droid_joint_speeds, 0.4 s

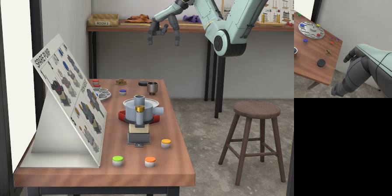R joints 62 26 104 33 -107 -44, 437 -425 173, 0 0 -100, 100 -2 0, 64, tips 20 -2 149, 19 109 150, 8 52 90, -13 48 80. Torso joints 647. Base. Camera 332 1424 466, 9 -96 -28, -100 -10 2

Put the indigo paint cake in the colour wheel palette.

[-0.43, -0.35, 0.25, -0.27, 0.28, 0.31, 0.65, 0.000, 0.035, 0.001, 0.000, -0.037, 0.002, 0.000, 0.000, 0.000, 0.000, 0.000, 0.000, 0.000, 0.000, 0.000, 0.000]
